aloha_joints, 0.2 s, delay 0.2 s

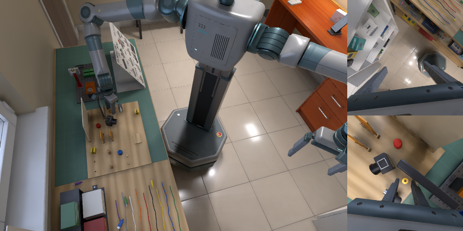R joints 50 71 -94 110 -125 55 68, 417 -451 783, 7 -2 -100, -28 -96 0, 42. L joints 145 84 -128 113 101 -103 29, 433 532 1218, 0 0 -100, 0 -100 0, 128. Torso joints 837. Base. Camera 930 214 1928, -49 -23 -84, -48 87 5
[2.522, 1.461, -2.240, 1.978, 1.768, -1.789, 0.506, 1.00, 0.869, 1.241, -1.641, 1.927, -2.186, 0.962, 1.187, 0.33, 0.837, 0.000, 0.000, 0.000]

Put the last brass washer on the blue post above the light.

[2.522, 1.461, -2.240, 1.978, 1.768, -1.789, 0.506, 1.00, 0.870, 1.240, -1.640, 1.928, -2.185, 0.965, 1.188, 0.00, 0.837, 0.000, 0.000, 0.000]
